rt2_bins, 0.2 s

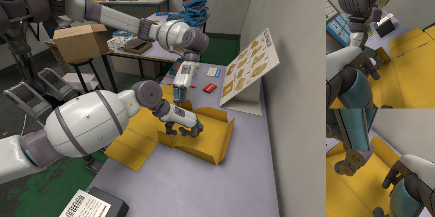R 805 -65 37, 3 0 -100, 98 21 3, 29, tips 24 24 137, 24 93 138, 8 54 93. L 754 66 97, 1 -9 -100, -5 99 -9, 40, tips 21 -16 147, 22 -99 148, 9 -54 93. Base. Camera 878 -413 533, -29 66 -70, 93 36 -5

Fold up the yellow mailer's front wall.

0 93 130 133 129 122 124 211 128 130 129 128 125 128 128 128 128 116 130 133 133 128 127 168 127 128 128 128 127 129 128 128 128 128 128 128
